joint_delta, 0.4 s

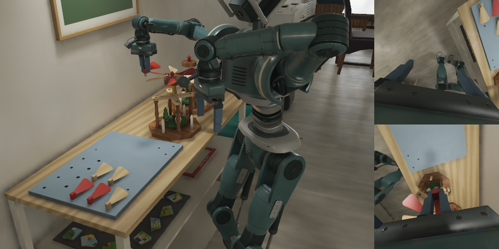R joints 70 93 -55 112 -83 105 -21, 329 -456 1112, -3 0 -100, 66 -75 -2, 14. L joints -17 127 33 127 -55 77 -131, 328 256 1158, 0 0 -100, 0 -100 0, 110. Torso joints 464. Base. Camera 729 1174 1613, -31 -85 -42, -94 35 -3

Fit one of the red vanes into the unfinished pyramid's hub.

R505655470435519480305486 L500501500500500500500500
